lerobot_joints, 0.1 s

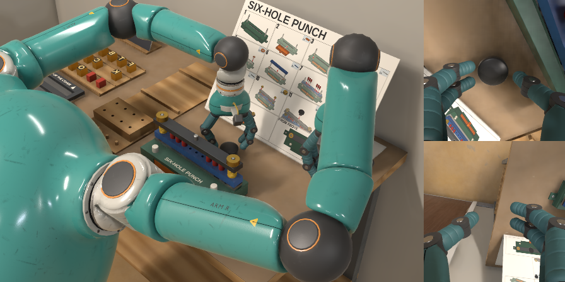R joints 150 112 -91 111 -66 112 109, 381 -413 213, 0 0 -100, -25 97 0, 40, tips 0 -29 146, 12 28 146, -12 28 146. L joints 124 28 -75 87 -84 91 -129, 464 -88 44, 0 0 -100, -81 58 0, 48, tips 0 33 145, 12 -32 146, -12 -33 146. Torso joints 348. Base. Camera -308 -796 909, 55 54 -64, 71 -71 1
{"right_j1.pos": 150.5, "right_j2.pos": 112.2, "right_j3.pos": -90.7, "right_j4.pos": 111.2, "right_j5.pos": -65.9, "right_j6.pos": 112.2, "right_j7.pos": 109.0, "right_grip.pos": 32, "right_thumb_x.pos": 0.0, "right_thumb_y.pos": -29.0, "right_thumb_z.pos": 145.6, "right_index_x.pos": 11.5, "right_index_y.pos": 28.2, "right_index_z.pos": 146.5, "right_middle_x.pos": -11.5, "right_middle_y.pos": 28.2, "right_middle_z.pos": 146.5, "left_j1.pos": 124.5, "left_j2.pos": 27.8, "left_j3.pos": -74.6, "left_j4.pos": 86.7, "left_j5.pos": -83.7, "left_j6.pos": 91.5, "left_j7.pos": -129.2, "left_grip.pos": 38, "left_thumb_x.pos": 0.0, "left_thumb_y.pos": 32.7, "left_thumb_z.pos": 145.1, "left_index_x.pos": 11.5, "left_index_y.pos": -32.1, "left_index_z.pos": 146.5, "left_middle_x.pos": -11.5, "left_middle_y.pos": -32.9, "left_middle_z.pos": 146.4, "t1.pos": 348.2, "forward.pos": 0.0, "left.pos": 0.0, "turn_left.pos": 0.0}

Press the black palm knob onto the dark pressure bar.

{"right_j1.pos": 150.5, "right_j2.pos": 112.2, "right_j3.pos": -90.7, "right_j4.pos": 111.2, "right_j5.pos": -65.9, "right_j6.pos": 112.2, "right_j7.pos": 109.1, "right_grip.pos": 32, "right_thumb_x.pos": 0.0, "right_thumb_y.pos": -29.3, "right_thumb_z.pos": 145.7, "right_index_x.pos": 11.5, "right_index_y.pos": 28.4, "right_index_z.pos": 146.8, "right_middle_x.pos": -11.5, "right_middle_y.pos": 28.4, "right_middle_z.pos": 146.7, "left_j1.pos": 123.4, "left_j2.pos": 27.6, "left_j3.pos": -75.3, "left_j4.pos": 87.1, "left_j5.pos": -84.7, "left_j6.pos": 90.6, "left_j7.pos": -129.1, "left_grip.pos": 32, "left_thumb_x.pos": 0.0, "left_thumb_y.pos": 28.7, "left_thumb_z.pos": 145.1, "left_index_x.pos": 11.5, "left_index_y.pos": -27.1, "left_index_z.pos": 146.5, "left_middle_x.pos": -11.5, "left_middle_y.pos": -27.9, "left_middle_z.pos": 146.4, "t1.pos": 348.2, "forward.pos": 0.0, "left.pos": 0.0, "turn_left.pos": 0.0}
